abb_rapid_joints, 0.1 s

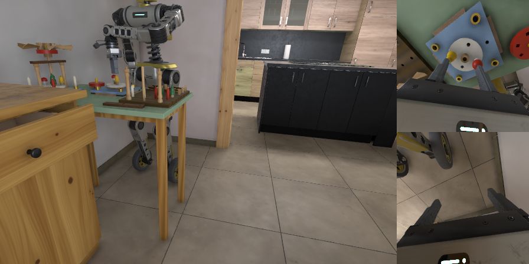R joints -32 16 -30 31 -33 2 -117, -143 -290 469, -7 5 -100, 6 -100 -5, 110. L joints 65 17 -85 104 -117 97 55, 365 19 898, 4 7 -100, -49 -87 -8, 64. Torso joints 465. Base. Camera 1265 1021 1032, -83 -42 -36, -47 88 4
T_ROB_R: MoveAbsJ [-31.6,15.8,-30.3,31.4,-33.0,1.6,-116.7], vmax, fine, tool0;
T_ROB_R: g_MoveTo 110.0;
T_ROB_L: MoveAbsJ [64.7,16.8,-84.6,103.8,-116.8,97.4,55.3], vmax, fine, tool0;
T_ROB_L: g_MoveTo 63.9;
Set_torso [464.6];
Set_base [0.0,0.0,0.0];

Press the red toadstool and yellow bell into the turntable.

T_ROB_L: MoveAbsJ [64.7,16.8,-84.6,103.8,-116.8,97.3,55.2], vmax, fine, tool0;
